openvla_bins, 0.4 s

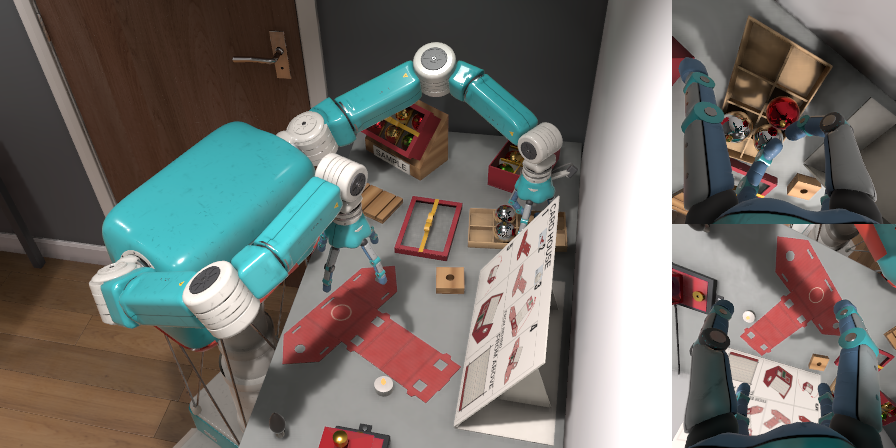R 29 72 1458, 9 71 70, 62 -59 51, 126, tips 0 -73 123, 72 0 123, 0 72 123, -72 0 123. L 444 -17 1755, 9 71 70, 88 26 -39, 10, tips 0 11 111, 93 0 112, 0 -12 112, -92 0 112. Base. Camera 1341, -9 -71 -70

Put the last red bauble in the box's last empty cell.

128 128 128 128 128 128 255 128 128 128 128 128 128 128 128 128 128 128 128 129 140 142 128 128 128 28 128 129 129 128 128 128 128 127 128 128 128 128 128 128 128
